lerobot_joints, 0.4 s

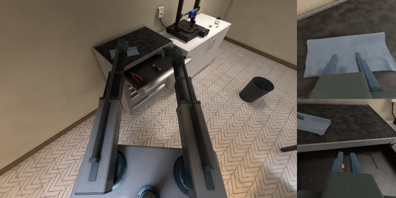R joints -3 129 132 38 -40 -47, 890 -35 195, 75 43 -51, 51 -86 2, 16. L joints 4 150 184 -14 -42 18, 956 280 159, 73 22 -65, 29 -96 0, 42. Torso joints 679. Camera 34 5 766, 56 3 -83, 6 -100 0
{"right_j1.pos": -2.8, "right_j2.pos": 128.6, "right_j3.pos": 131.9, "right_j4.pos": 37.9, "right_j5.pos": -39.7, "right_j6.pos": -46.5, "right_grip.pos": 20, "left_j1.pos": 4.5, "left_j2.pos": 149.7, "left_j3.pos": 183.6, "left_j4.pos": -14.0, "left_j5.pos": -42.1, "left_j6.pos": 18.3, "left_grip.pos": 52, "t1.pos": 678.8}

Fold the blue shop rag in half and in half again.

{"right_j1.pos": 6.2, "right_j2.pos": 122.0, "right_j3.pos": 125.3, "right_j4.pos": 46.0, "right_j5.pos": -51.9, "right_j6.pos": -60.3, "right_grip.pos": 11, "left_j1.pos": 5.4, "left_j2.pos": 178.3, "left_j3.pos": 211.8, "left_j4.pos": -8.6, "left_j5.pos": -54.4, "left_j6.pos": 13.8, "left_grip.pos": 52, "t1.pos": 678.8}
